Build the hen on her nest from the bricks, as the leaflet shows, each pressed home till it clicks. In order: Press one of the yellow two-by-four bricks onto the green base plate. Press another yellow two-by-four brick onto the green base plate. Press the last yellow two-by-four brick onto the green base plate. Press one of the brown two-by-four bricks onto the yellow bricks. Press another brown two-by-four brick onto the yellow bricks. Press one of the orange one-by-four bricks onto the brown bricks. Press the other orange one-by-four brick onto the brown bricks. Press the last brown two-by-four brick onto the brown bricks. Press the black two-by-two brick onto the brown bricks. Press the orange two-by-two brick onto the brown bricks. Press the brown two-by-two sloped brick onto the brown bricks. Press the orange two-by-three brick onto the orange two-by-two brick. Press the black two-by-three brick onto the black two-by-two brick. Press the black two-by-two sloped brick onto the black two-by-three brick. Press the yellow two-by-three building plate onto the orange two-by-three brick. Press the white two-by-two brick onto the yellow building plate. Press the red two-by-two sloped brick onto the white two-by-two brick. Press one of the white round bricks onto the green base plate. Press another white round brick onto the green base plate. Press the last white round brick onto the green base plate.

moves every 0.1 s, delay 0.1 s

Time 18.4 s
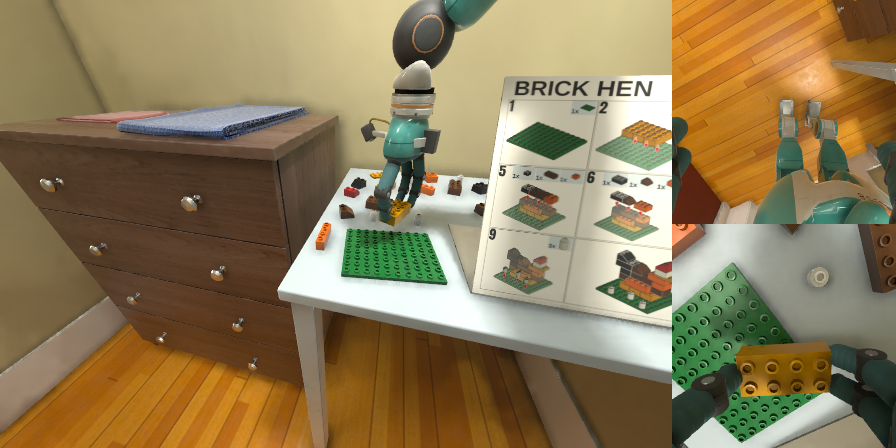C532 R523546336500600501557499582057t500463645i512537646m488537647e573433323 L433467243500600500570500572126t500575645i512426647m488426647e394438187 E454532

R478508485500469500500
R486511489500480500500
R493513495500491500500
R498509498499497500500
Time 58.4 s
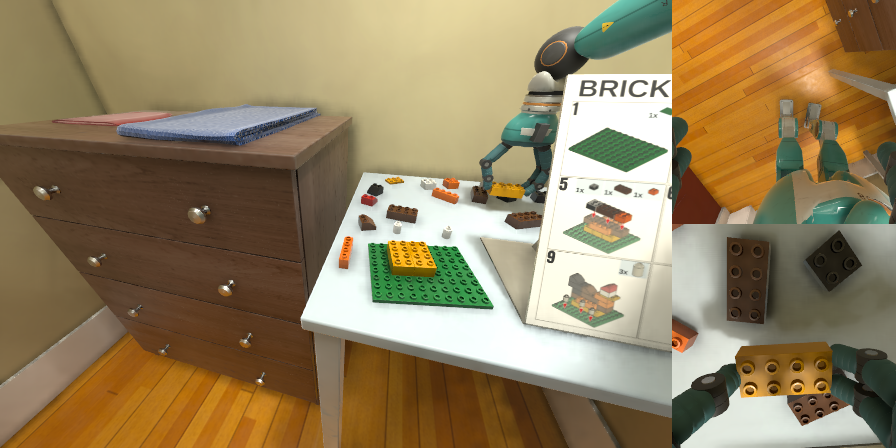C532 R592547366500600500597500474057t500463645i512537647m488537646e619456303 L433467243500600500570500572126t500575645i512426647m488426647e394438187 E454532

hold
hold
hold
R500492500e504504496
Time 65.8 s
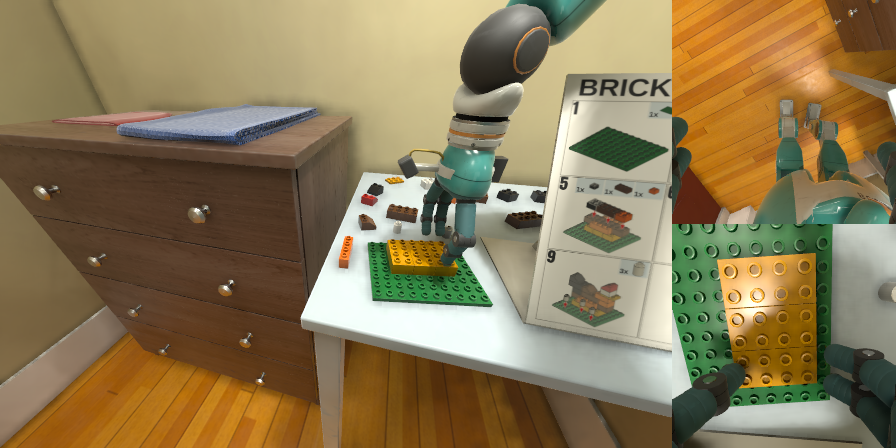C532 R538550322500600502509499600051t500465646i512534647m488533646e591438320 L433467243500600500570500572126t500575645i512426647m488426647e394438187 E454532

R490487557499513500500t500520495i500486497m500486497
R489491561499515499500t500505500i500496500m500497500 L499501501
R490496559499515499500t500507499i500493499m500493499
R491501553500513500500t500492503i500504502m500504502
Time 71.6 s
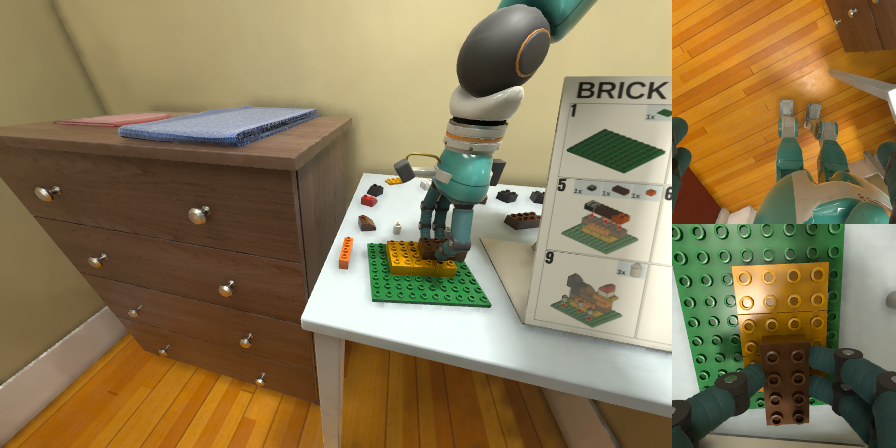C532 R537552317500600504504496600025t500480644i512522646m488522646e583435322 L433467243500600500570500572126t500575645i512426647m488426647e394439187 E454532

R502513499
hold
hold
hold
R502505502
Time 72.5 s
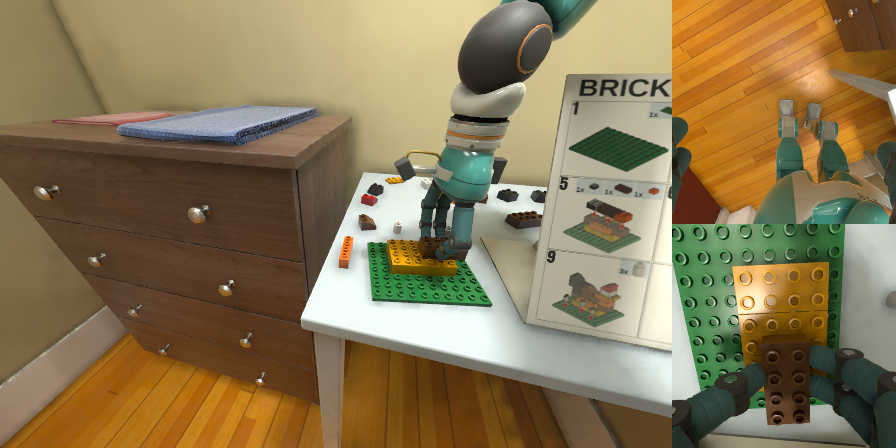C532 R537552317500600503505497600027t500479644i512523647m488523646e584435321 L433467243500600500570500572126t500575645i512426647m488426647e394438187 E454532

Rt500498499i500503499m500503499
Ri500503500m500503500
Ri500502500m500502500
R500498501m500501500
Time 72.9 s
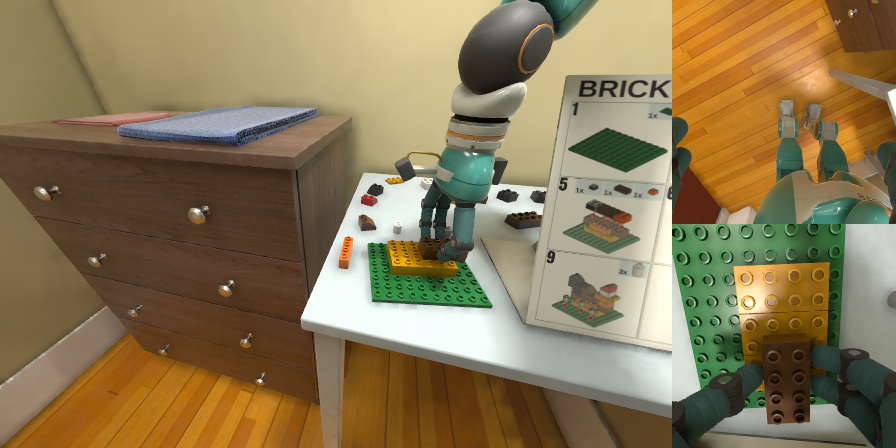C532 R537552316500600503505497600032t500477643i512527646m488526646e584435321 L433467243500600500570500572126t500575645i512426647m488426647e394438187 E454532

R501489504
R502481507500501500500e538514488
R504483514500505500500t500499500e554539487
R506489521499509500500t500493501i500504500m500504500e550552488
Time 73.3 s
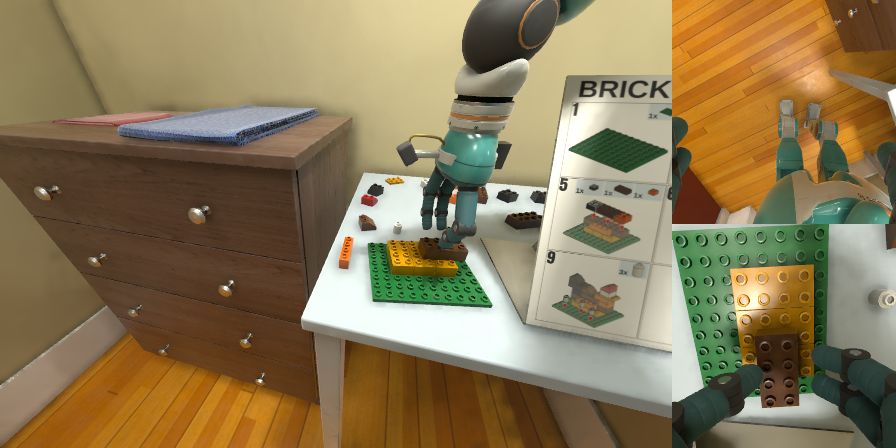C532 R538546319500600503506497600033t500477643i512527646m488527646e592437319 L433467243500600500570500572126t500575645i512426647m488426647e394438187 E454532

R508495522499511500500t500492502
R507498520500511500500t500493502i500504500m500504500
R512500524500516499500
R516500530500523499500t500498501
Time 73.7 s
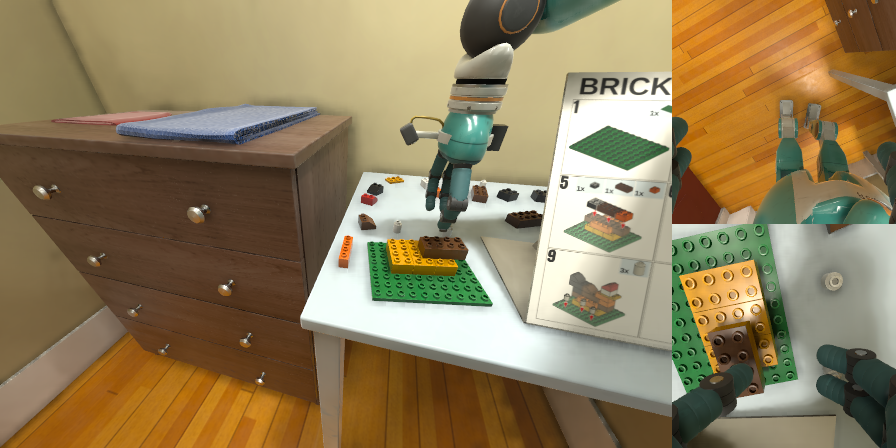C532 R542543330500600502526498596045t500469645i512531646m488531646e609455314 L433466243500600500570500572126t500575645i512426647m488426647e394438187 E454532

R523500534500529500500
R528500534500533500500t500499500
R530500533500536500500
R529500531500536499500
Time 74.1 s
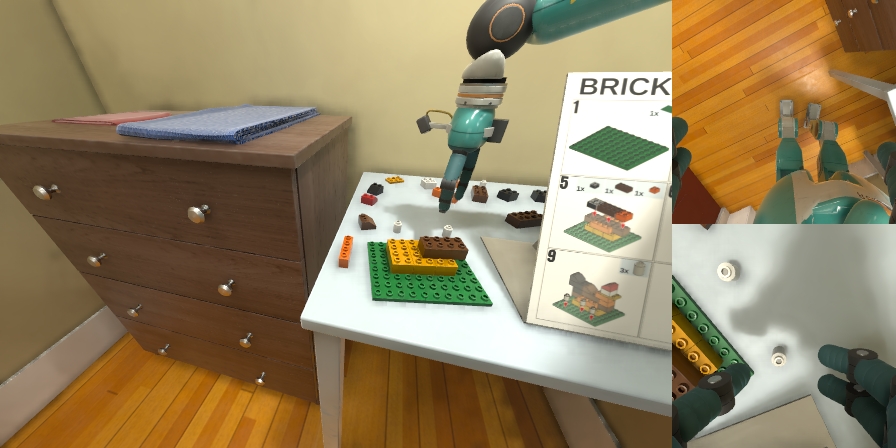C532 R551543343500600501562499578047t500468645i512532646m488531646e614461310 L433466243500600500570500572126t500575645i512426647m488426647e393438187 E454532

R529500531500537499500
R530501530500538500500
R530501530500537500500
R530500530500537500500
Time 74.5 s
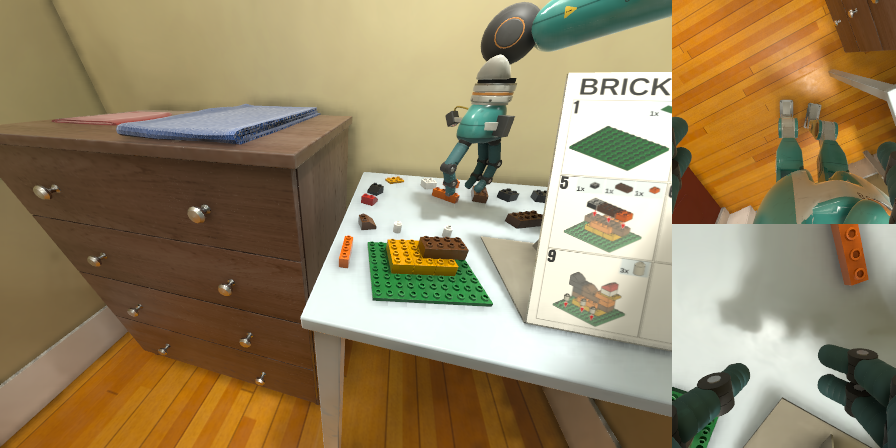C532 R565543358500600500596500526047t500467645i512532646m488531646e617465307 L433467243500600500570500572126t500575645i512426647m488426647e393438187 E454532

R530500531501536499500
R531500531501535499500e495499506
R532500532500534500500e493499508
R532501533500532500500
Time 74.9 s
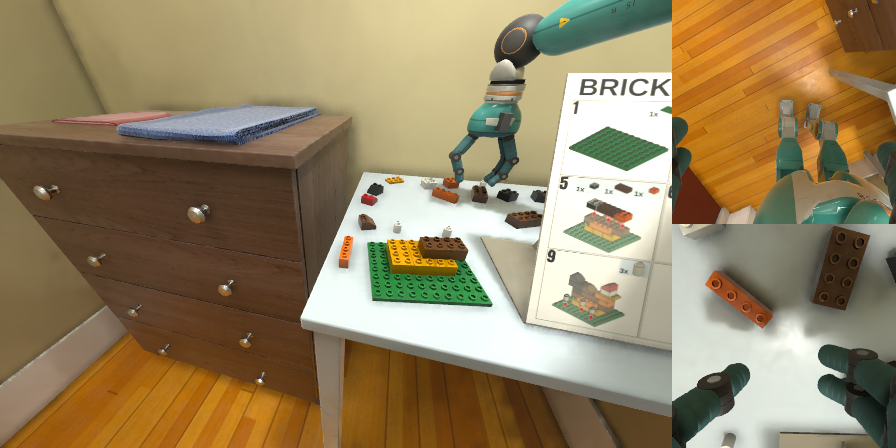C532 R578543371500600500596500474047t500467645i512532646m488531646e615466309 L433467243500600500570500572126t500575645i512426647m488426647e394438187 E454532

R532506532501529500500
R528509529501523499500
R519514519500514499500
R509516510500507500500
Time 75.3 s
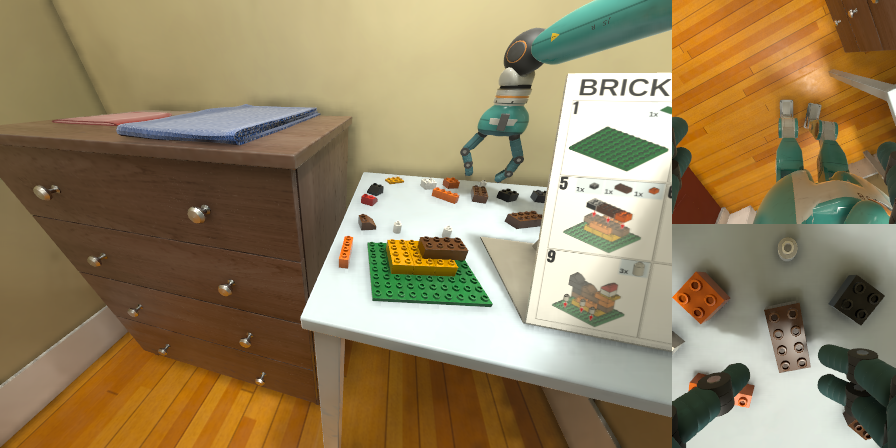C532 R589545383500600500583500444047t500467645i512532646m488531646e612469313 L433467243500600500570500572126t500575645i512426647m488426647e394438187 E454532

R503511504
R501504501
hold
hold
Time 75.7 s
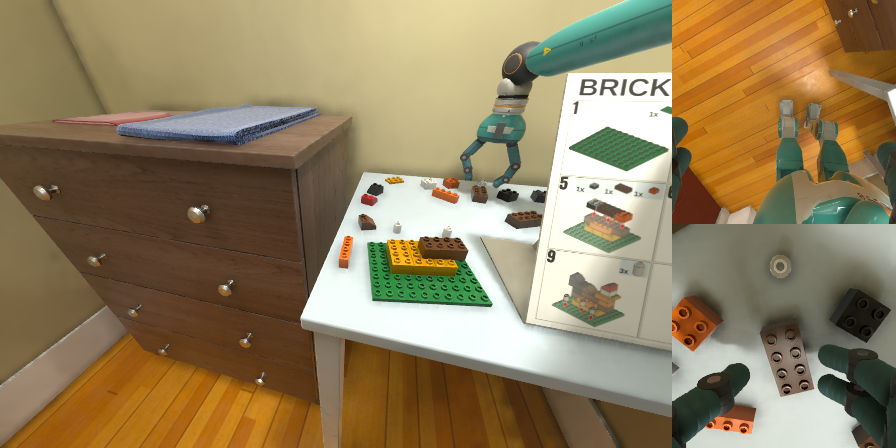C532 R591549384500600500581500441047t500467645i512532646m488531646e610473314 L433467243500600500570500572126t500575645i512426647m488426647e394438187 E454532

R501507500
R502515501
R501517501
R499514500
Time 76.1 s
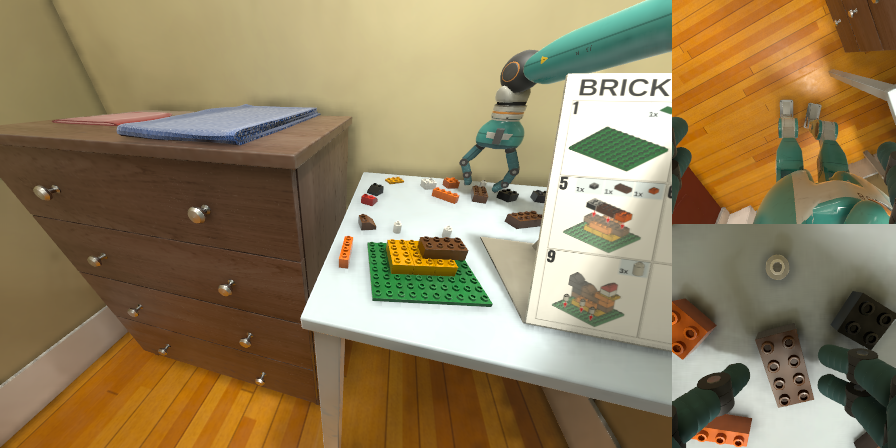C532 R591553384500600500581500441047t500467645i512532646m488531646e609475314 L433467243500600500570500572126t500575645i512426647m488426647e394438187 E454532

R499508500
R500503500501500499500
hold
Rt500504500i500496500m500497500
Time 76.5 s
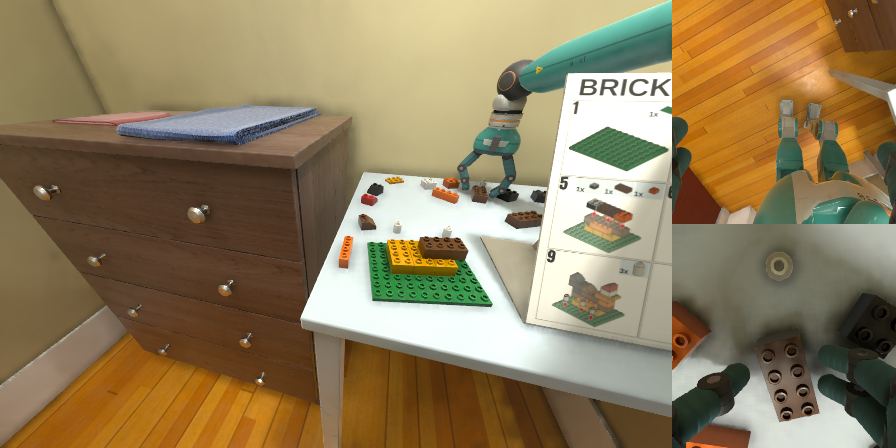C532 R591556385501600500581500441047t500467645i512532646m488531646e609478315 L433467243500600500570500572126t500575645i512426647m488426647e394438187 E454532

Rt500512500i500488500m500489500
hold
Rt500511500i500489500m500489500
Rt500507498i500495499m500495499
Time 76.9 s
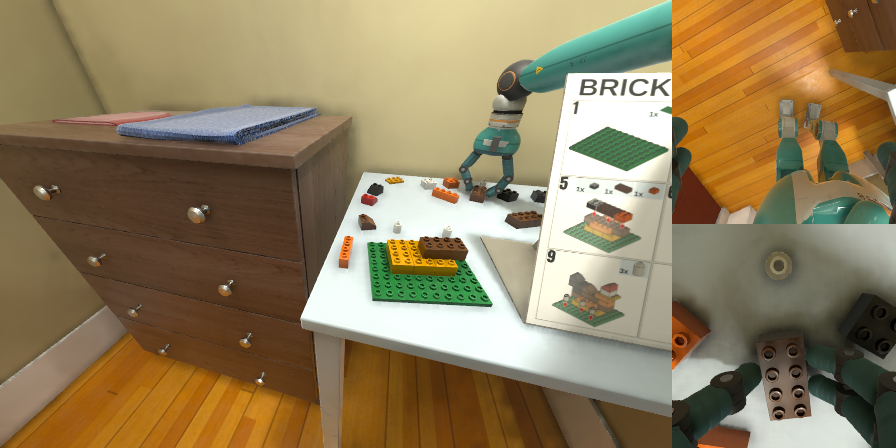C532 R591556385501600500581500441029t500477646i512522647m488524646e609477314 L433467243500600500570500572126t500575645i512426647m488426647e394438187 E454532

Rt500518492i500488495m500487495
Rt500529485i500479491m500478491
Rt500529485i500478491m500477491
Rt500529486i500476491m500475491
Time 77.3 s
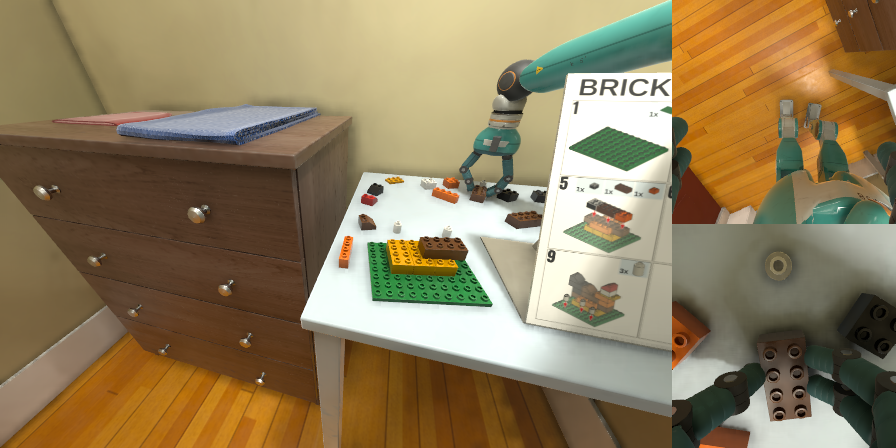C532 R591556384501600500581500441025t500479644i512521646m488523646e609477314 L433467243500600500570500572126t500575645i512426647m488426647e394438187 E454532

Rm500475490
hold
Ri500476490
hold
R500498500
R500488500
R500476499
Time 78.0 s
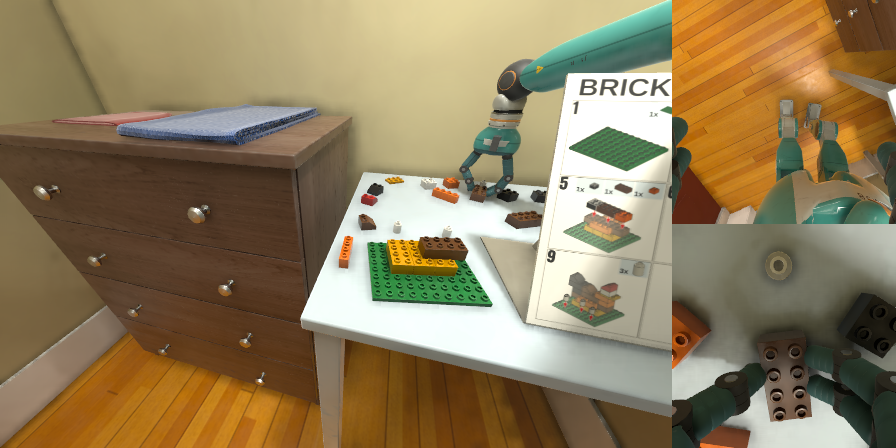C532 R591555384501600500581500441025t500480644i512521646m488523646e609477314 L433467243500600500570500572126t500575645i512426647m488426647e394438187 E454532

R497461496500504500500
R490454489500509500500e508465493 Le500500500
R477462478500513500500e510471489
R467477467499515500500e511483488
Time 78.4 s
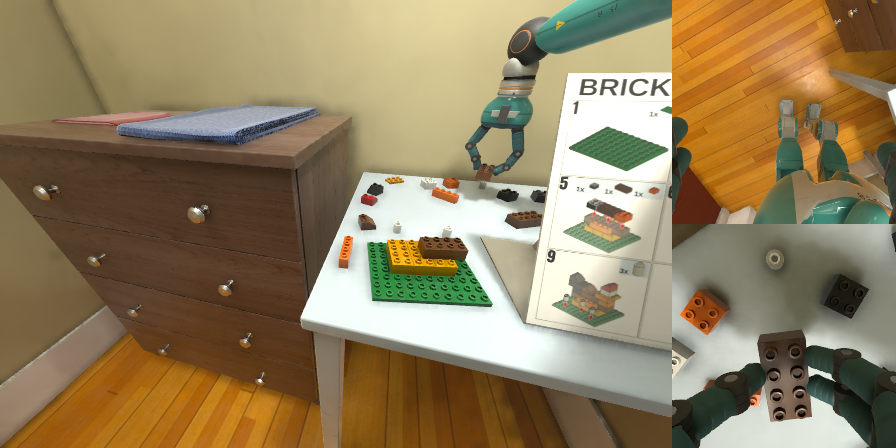C532 R586538379501600501573500432025t500480644i512521646m488523646e613463311 L433467243500600500570500572126t500575645i512426647m488426647e394438187 E454532

R461489461499518500500
R458497459499520500500
R458501458499521500500
R457502458499521500500
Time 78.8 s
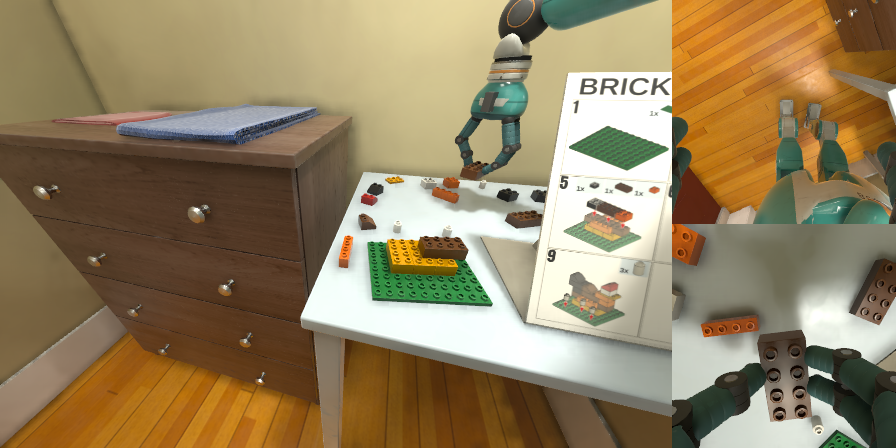C532 R569535362501600500552499415025t500480644i512521646m488523646e617460307 L433467243500600500570500572126t500575645i512426647m488426647e393438187 E454532

R457501459499522500500
R457501459499522500500
R457501458499521500500
R457501458498521500500e480477515
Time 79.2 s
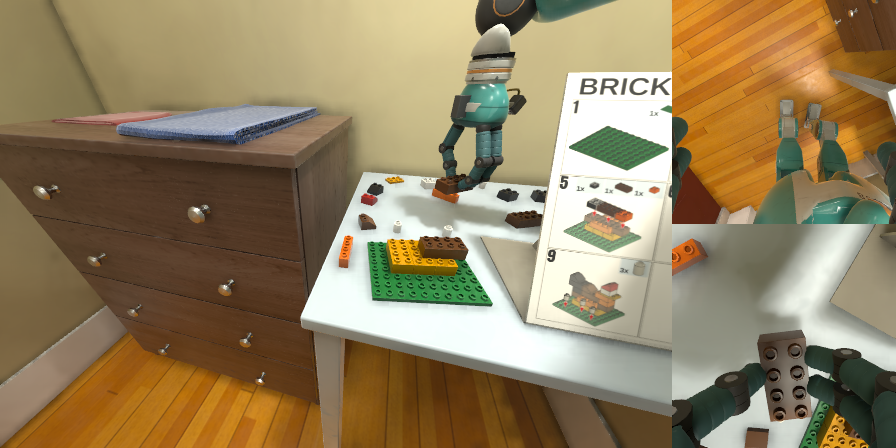C532 R550536343502600499523498403025t500480644i512521646m488523646e613457310 L433467243500600500570500572126t500575645i512426647m488426647e393438187 E454532

R456501458498520501500e470468518
R456502458499518501500e458459519
R459505461499516501500e446455519
R463508465499513501500e439458515
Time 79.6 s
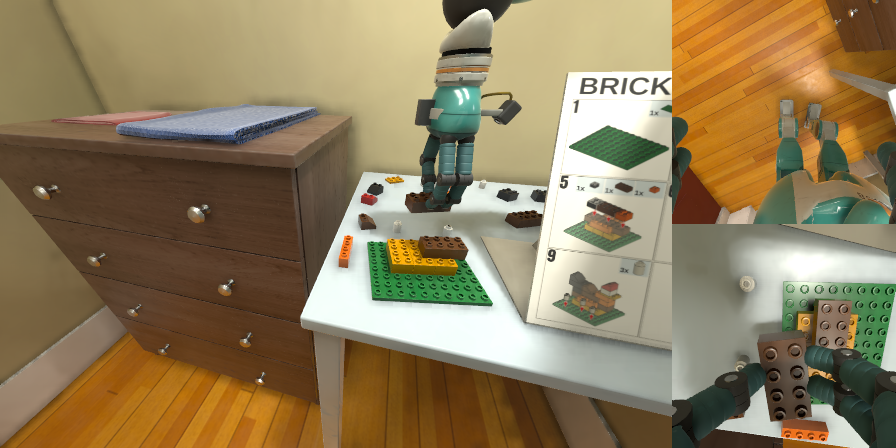C532 R534537327501600497500497400025t500480644i512521646m488523646e602445316 L433467243500600500570500572126t500575645i512426647m488426647e393438187 E454532

R475514475499508500500
R488517488500504500500
R495511496
R499504500
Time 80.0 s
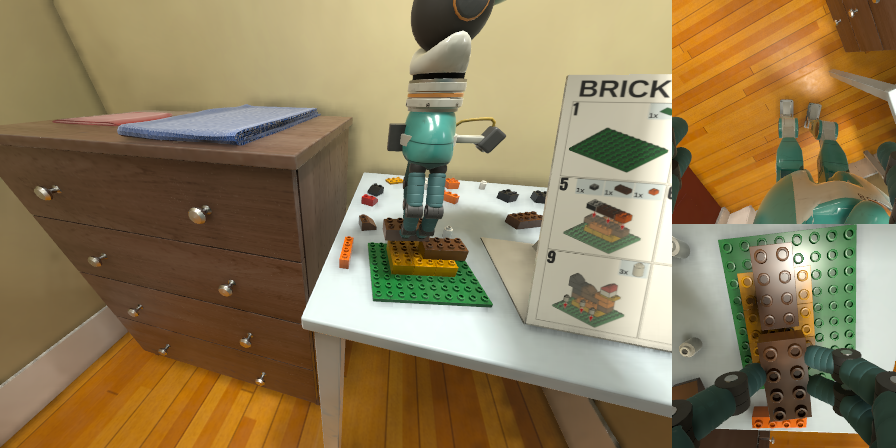C532 R526543318501600497489497401025t500480644i512521646m488523646e580433321 L433467243500600500570500572126t500575645i512426647m488426647e394438187 E454532

hold
hold
R499503501499500500500
R499506501
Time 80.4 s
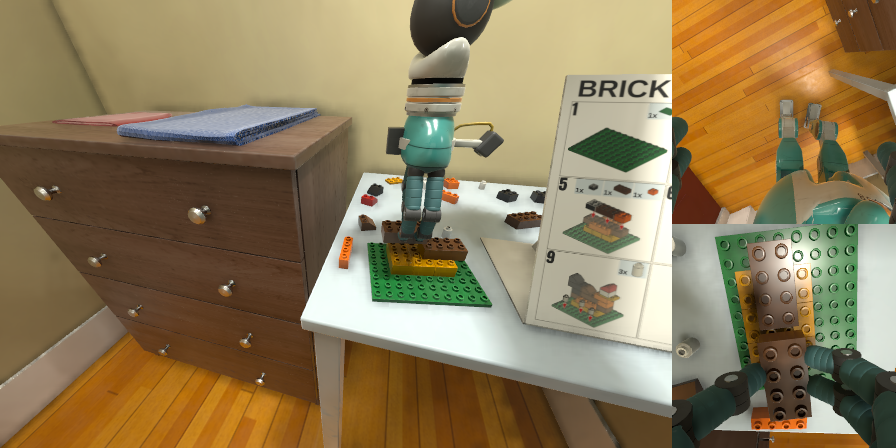C532 R525544318500600496489497401025t500480644i512521646m488523646e578433322 L433467243500600500570500572126t500575645i512426647m488426647e394438187 E454532

R499509500
R500511500
R501510500
R502508500
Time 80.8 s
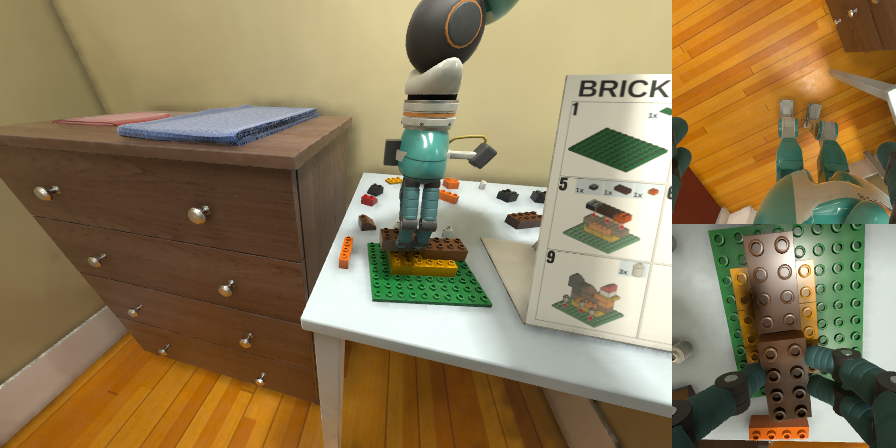C532 R525548318501600496489496401025t500480644i512521646m488523646e574433323 L433467243500600500570500572126t500575645i512426647m488426647e394438187 E454532

R501507501
R501506501
R500503500
hold
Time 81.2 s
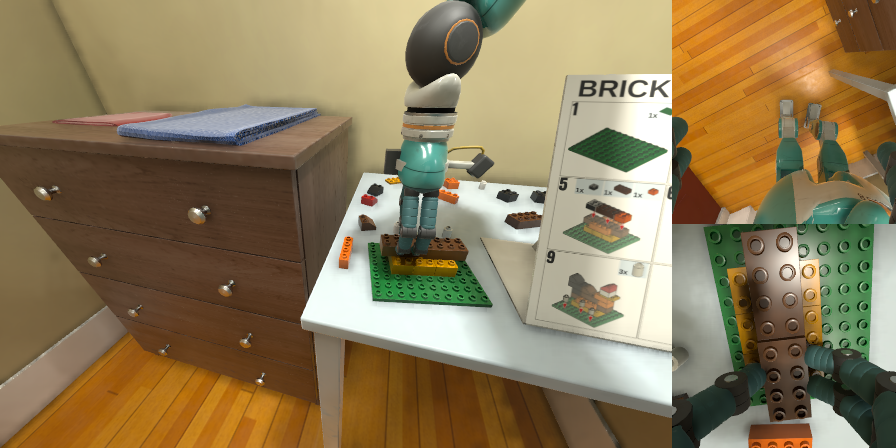C532 R525550318500600496489496401025t500480644i512521646m488522646e572434324 L433467243500600500570500572126t500575645i512426647m488426647e394438187 E454532

hold
R501502499
R501503499499500500500
R501506499
R501509499
R502510498
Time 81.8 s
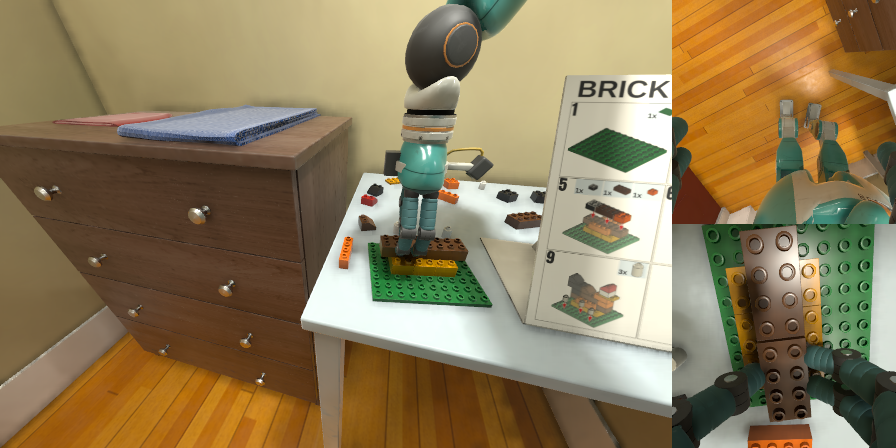C532 R525551318500600495489495401025t500479644i512521646m488522646e572434324 L433467243500600500570500572126t500575645i512426647m488426647e394438187 E454532

R502510498
R502512498
R502512498t500529486i500477492m500477492
hold
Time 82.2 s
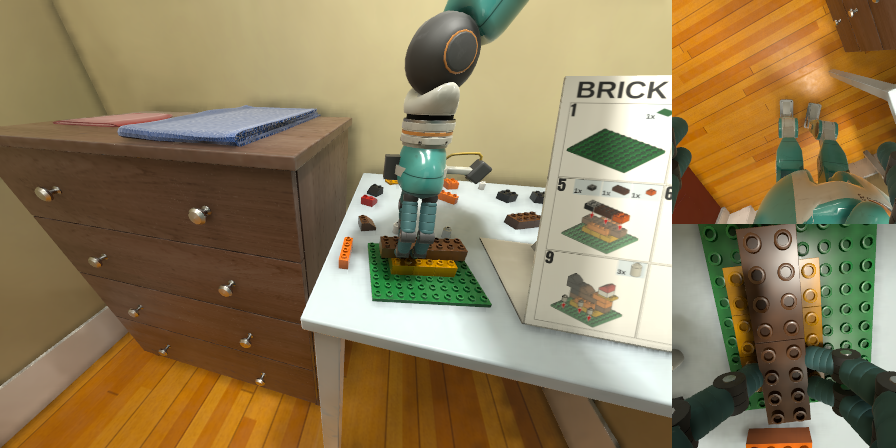C532 R525552318500600496489496401025t500479644i512520645m488521645e570434324 L433467243500600500570500572126t500575645i512426647m488426647e394439187 E454532

hold
hold
R502504500
R501499500t500523491i500483495m500483495
R501499500t500508497i500494498m500494498
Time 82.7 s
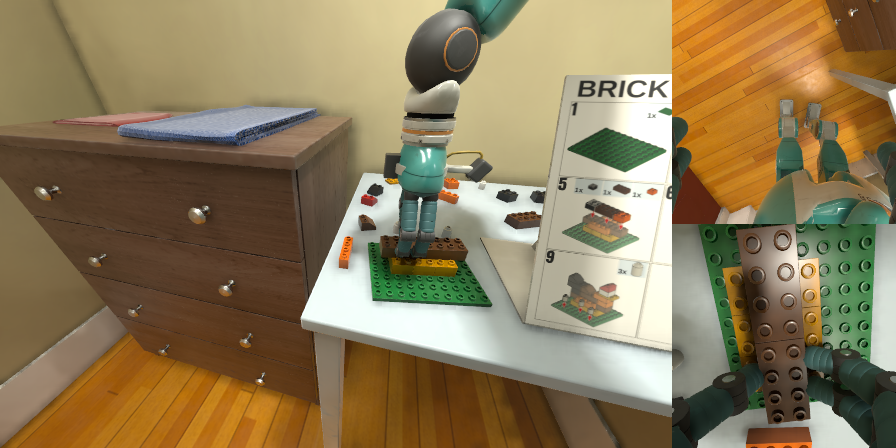C532 R525552318500600495489495401025t500479644i512520645m488522645e571434324 L433467243500600500570500572126t500575645i512426647m488426647e394438187 E454532

R500499499t500499500i500500499m500500499
Rt500498500i500501500m500501500
Rt500497500i500502500m500502500
Ri500502500m500502500
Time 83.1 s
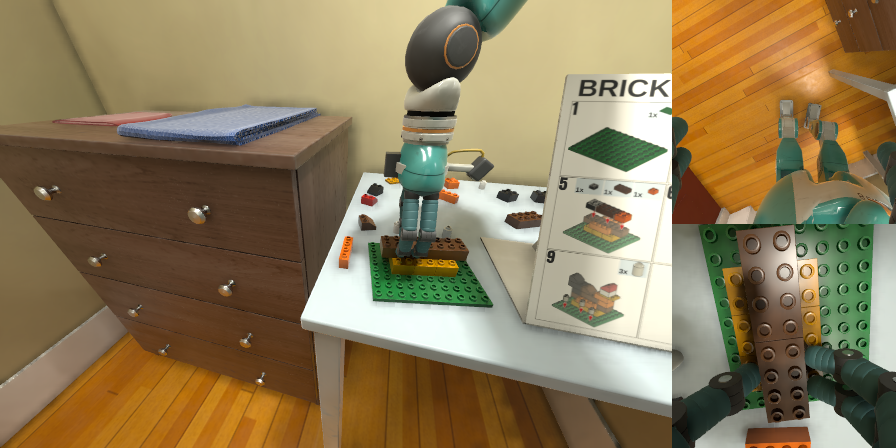C532 R525551318500600495489495401031t500475645i512522646m488523645e571434324 L433467243500600500570500572126t500575645i512426647m488426647e394438187 E454532

hold
R500498500t500499500i500503500m500502500
R501488501t500498501i500504501m500502501
R504477502500499500500t500497501m500503501
R514472507500496500500i500503501
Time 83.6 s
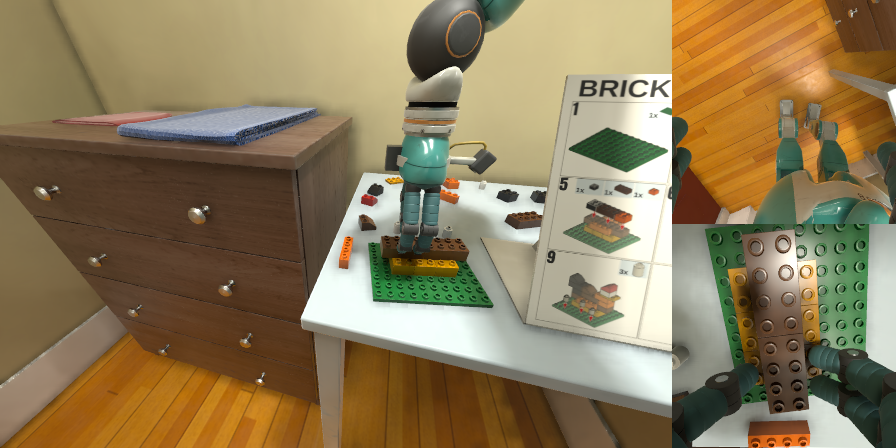C532 R526546318500600495489495401037t500473645i512526646m488526646e577433322 L433467243500600500570500572126t500575645i512426647m488426647e394438187 E454532

R525472512500493500500t500498500i500502500m500502500e568526484
R528481513500491500500t500490500i500510500m500510500e568542484
R528492513500491500500t500482500i500518500m500518500e554547484
R526498513501492499500
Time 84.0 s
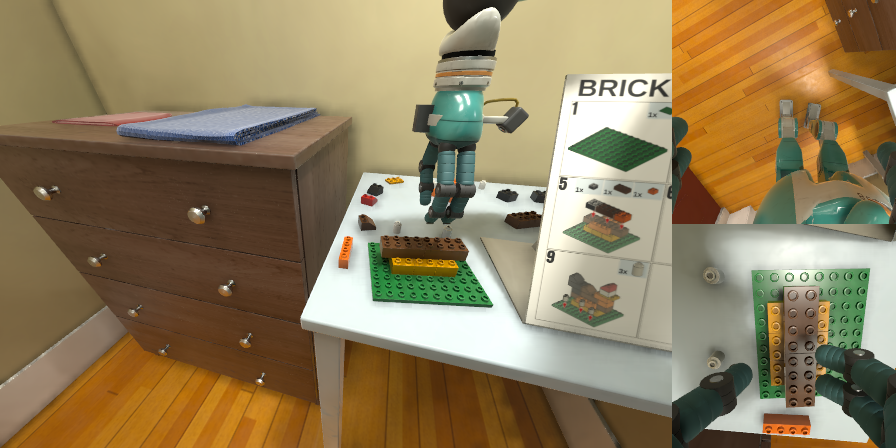C532 R535537323500600495500495400049t500466645i512532647m488532646e599442317 L433467243500600500570500572126t500575645i512426647m488426647e393438187 E454532

R525499515501491499500m500510500
R531501523501488499500
R536501535501483500500
R535501544501480500500
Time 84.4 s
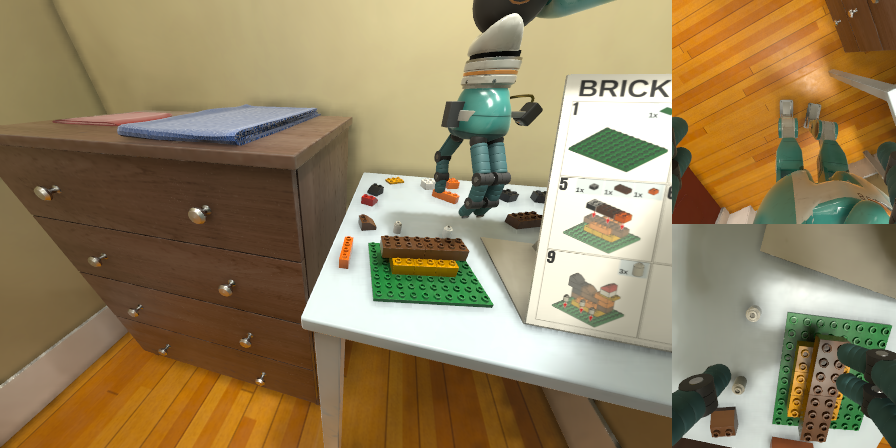C532 R548537332501600496516496401074t500454645i512545647m488545646e614460309 L433467243500600500570500572126t500575645i512426647m488426647e394438187 E454532

R529501551501478500500
R524500555501478500500e492492508
R521500557502478500500
R518501551502480500500
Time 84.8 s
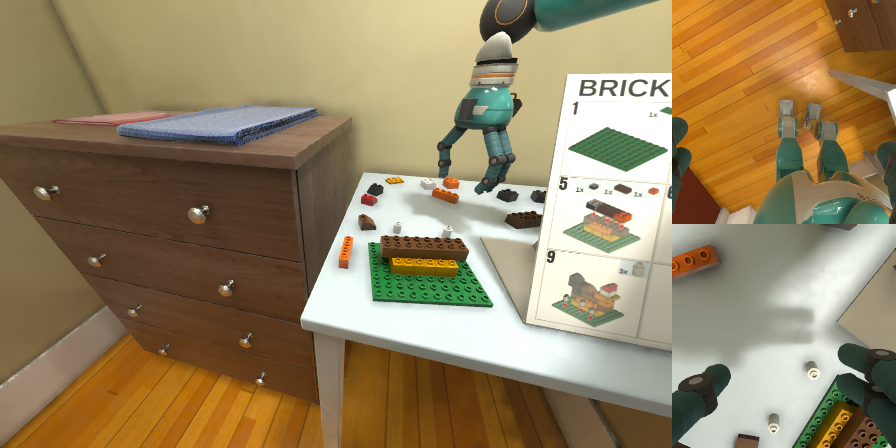C532 R560537354501600497546497411074t500454645i512545647m488545646e616462308 L433467243500600500570500572126t500575645i512426647m488426647e394438187 E454532

R515502544501484501500
R513502539501486501500
R512507535501488500500
R510515529501490500500
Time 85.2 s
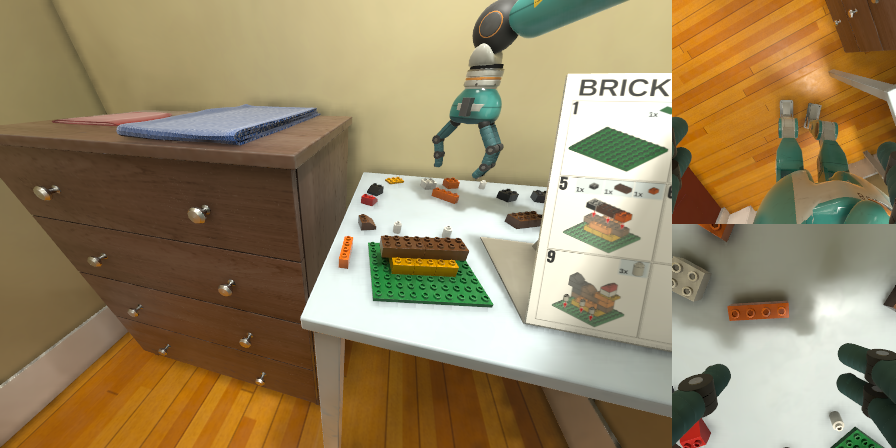C532 R566538373500600499565499424074t500454645i512545647m488545646e609458314 L433467243500600500570500572126t500575645i512426647m488426647e394438187 E454532

R508521525501492500500
R505523518501493500500
R502523510
R500518502500498500500
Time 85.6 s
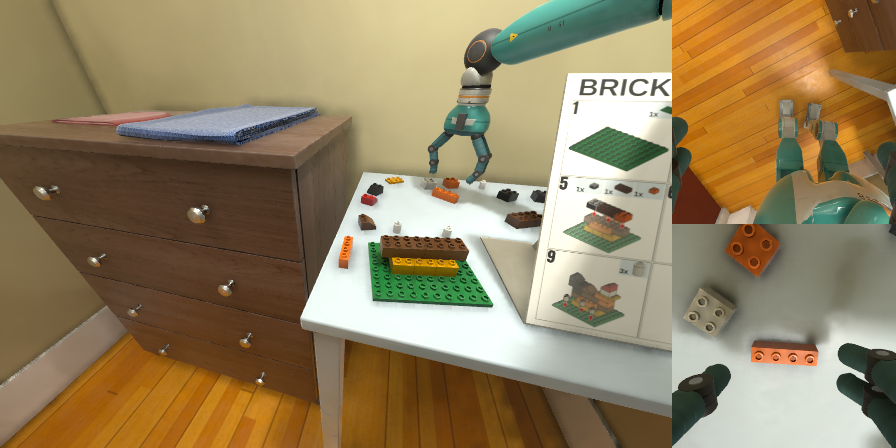C532 R569547383500600499573500432074t500454645i512545647m488545646e604471319 L433467243500600500570500572126t500575645i512426647m488426647e394438187 E454532

R500509500
hold
hold
hold
R499507500501500500500
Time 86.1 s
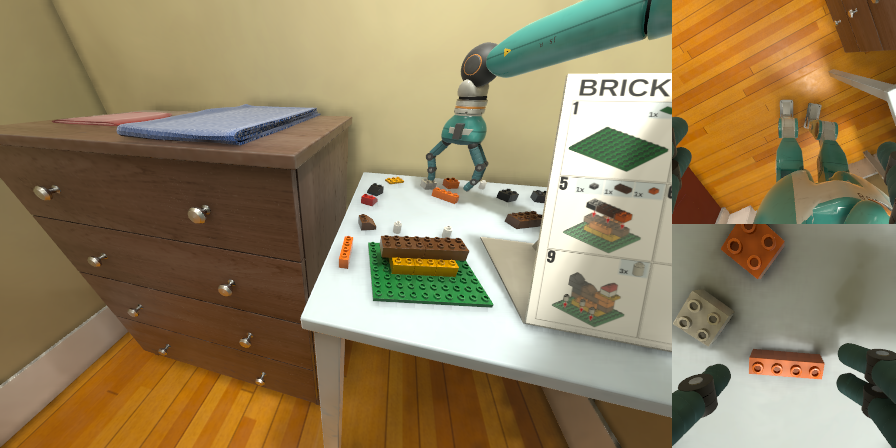C532 R570550383500600499574500433074t500454645i512545647m488545646e604473319 L433467243500600500570500572126t500575645i512426647m488426647e394438187 E454532

R497514499
R498517499
R499514500
R500508500
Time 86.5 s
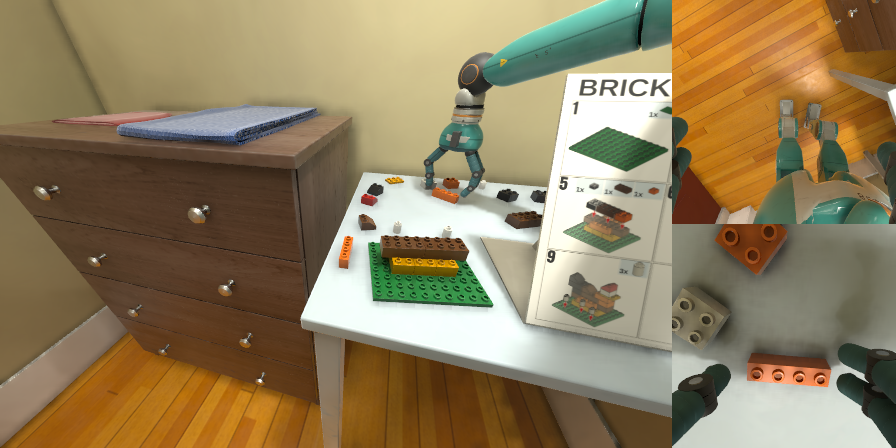C532 R569554383500600500574500433074t500454645i512545647m488545646e603476319 L433467243500600500570500572126t500575645i512426647m488426647e394438187 E454532

hold
hold
R500500500t500505500i500496500m500496500
Rt500512500i500488500m500488500
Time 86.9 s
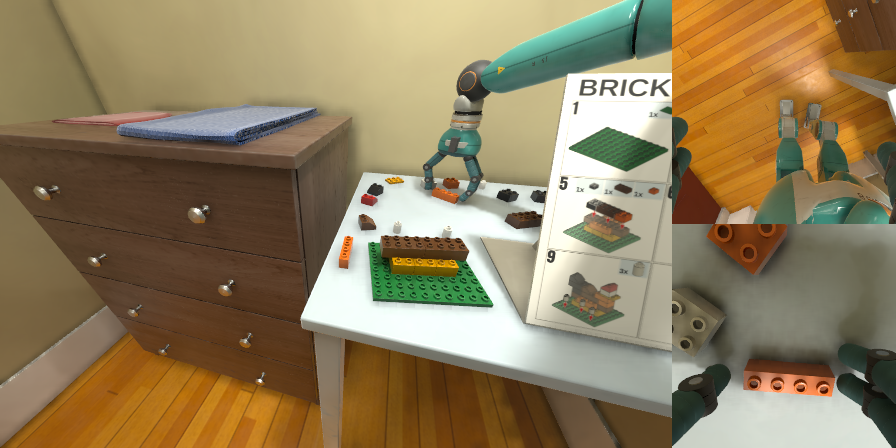C532 R569556383500600500574500433073t500454645i512545647m488545647e603477319 L433467243500600500570500572126t500575645i512426647m488426647e394438187 E454532

Rt500512500i500488500m500488500
Rt500512500i500488500m500488500
Rt500501500m500499500
Rt500511498i500494499m500490499
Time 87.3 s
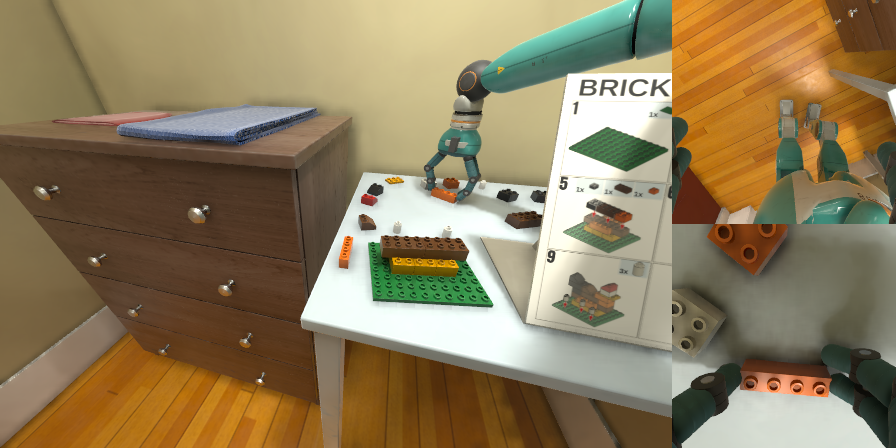C532 R569556383500600500574500433055t500463646i512531647m488539647e603477319 L433467243500600500570500572126t500575645i512426647m488426647e394438187 E454532

Rt500524494i500487497m500480496
Rt500533489i500481494m500472493
Rt500530490m500470493
Rt500530490i500487496m500462491
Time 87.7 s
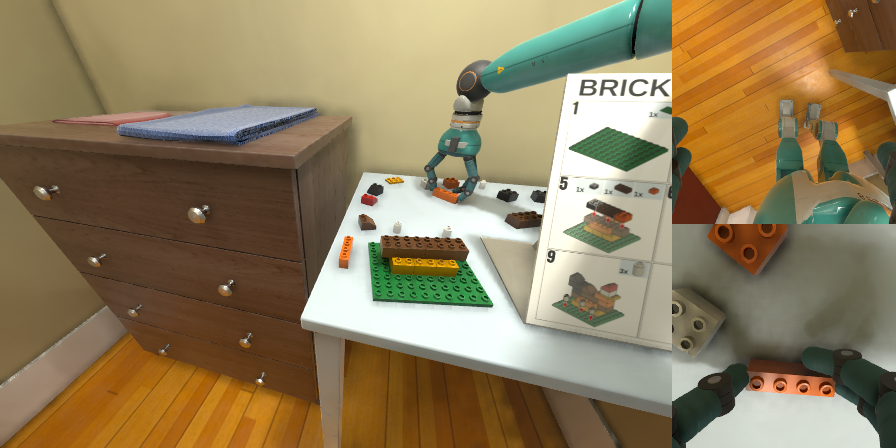C532 R569556383500600500574500433043t500469645i512517643m488543647e603477319 L433467243500600500570500572126t500575645i512426647m488426647e394438187 E454532

Rt500527490m500459489
Ri500496499m500458489
Rt500526491i500499500
R500499500
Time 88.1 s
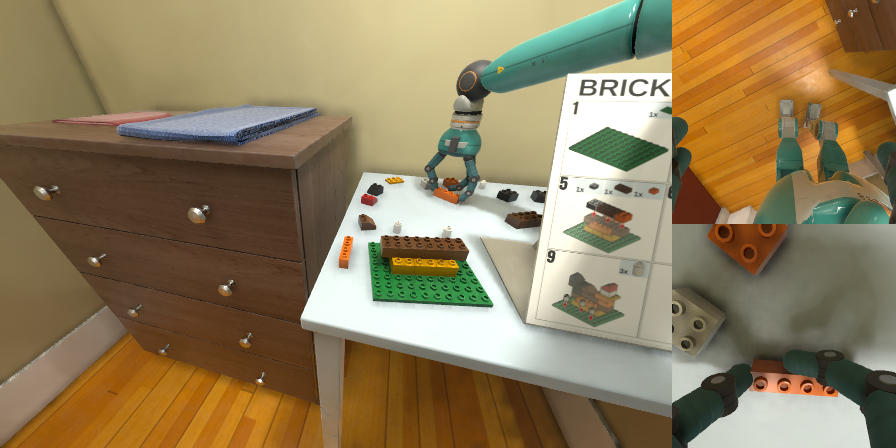C532 R569556383500600500574500433038t500471644i512508640m488544647e603477319 L433467243500600500570500572126t500575645i512426647m488426647e394438187 E454532

R500490500
R499478500500499499500
R497464496500496499500e505476498
R494456491500492500500
